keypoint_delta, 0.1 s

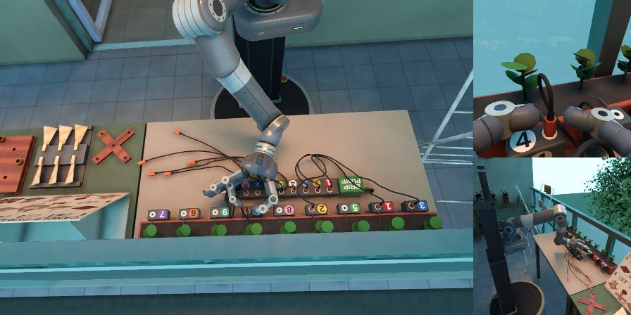R -31 895 238, -33 21 -92, -94 0 33, 23, tips 0 -25 158, 30 123 158, 0 22 160, -30 125 157. Base. Camera 1009, -6 91 41, 100 7 0

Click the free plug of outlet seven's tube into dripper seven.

R502491507496499501505499498t500500500i500501499m500500500r500500500 B500500500
